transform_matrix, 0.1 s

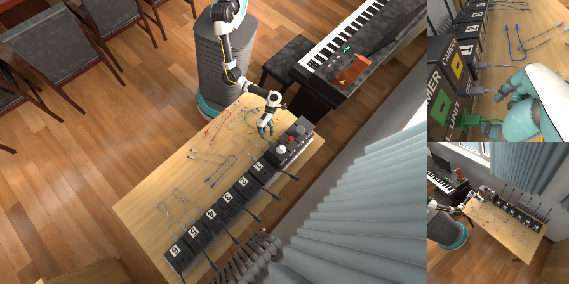R 507 -561 83, 55 -42 -72, -60 -80 1, 22, tips 17 20 125, 15 69 125, 6 43 73, -10 41 65, -21 39 59. Base. Camera 422 -1104 1199, -15 31 -94, 90 44 0
matrix: 0.585 -0.597 0.549 0.507 -0.424 -0.802 -0.421 -0.561 0.692 0.014 -0.722 0.083; gripper: 0.022; thumb: 0.017 0.020 0.125; index: 0.015 0.069 0.125; middle: 0.006 0.043 0.073; ring: -0.010 0.041 0.065; little: -0.021 0.039 0.059
base: 0.000 0.000 0.000

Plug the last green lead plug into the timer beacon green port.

matrix: 0.635 -0.487 0.599 0.479 -0.344 -0.873 -0.345 -0.535 0.691 0.013 -0.722 0.096; gripper: 0.018; thumb: 0.015 0.024 0.124; index: 0.015 0.070 0.126; middle: 0.006 0.044 0.074; ring: -0.010 0.041 0.066; little: -0.021 0.039 0.058
